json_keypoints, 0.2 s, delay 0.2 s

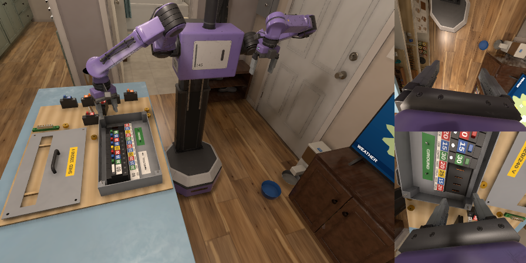R 258 -529 959, 1 0 -100, 42 -91 1, 58. L 300 198 1135, 0 0 -100, 0 100 0, 94. Base. Camera 1115 -430 1562, -70 28 -66, 30 95 9
{"right": {"points": [256.8, -528.6, 1078.6, 241.5, -493.5, 958.4, 274.5, -564.4, 958.9]}, "left": {"points": [300.1, 198.1, 1254.6, 300.1, 254.8, 1134.4, 300.3, 140.8, 1134.7]}, "base": [0.0, 0.0, 0.000]}

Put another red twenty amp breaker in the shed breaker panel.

{"right": {"points": [130.7, -553.1, 1076.1, 95.7, -536.3, 956.1, 166.2, -570.2, 956.2]}, "left": {"points": [300.5, 197.1, 1254.5, 300.5, 253.8, 1134.4, 300.7, 139.8, 1134.6]}}
